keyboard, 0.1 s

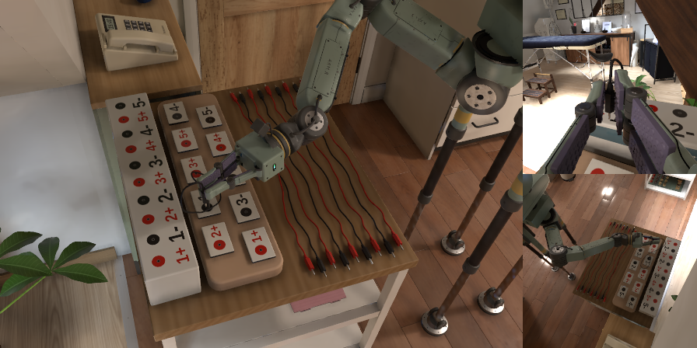R -66 730 610, -76 5 -65, -65 7 76, 10. Base. Camera 920, 3 75 66, 100 -4 0

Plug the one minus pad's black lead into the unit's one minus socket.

> a17 f4 s19 i1 e4 x9
